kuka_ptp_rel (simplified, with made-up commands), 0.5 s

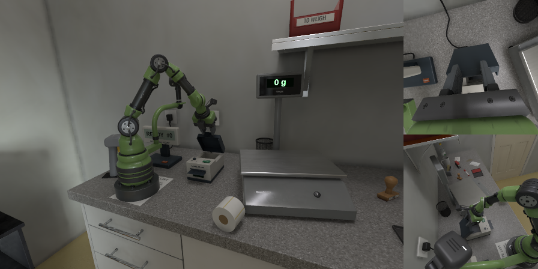R joints -41 26 116 53 33 70, 212 279 202, 0 54 -84, 100 -1 0, 38. Camera 572 -556 419, -42 87 -25, 91 42 -5

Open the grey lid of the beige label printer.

PTP_REL {A1 -10.32, A2 11.93, A3 -23.98, A4 -25.87, A5 5.57, A6 32.51}
GRIP(32.8)
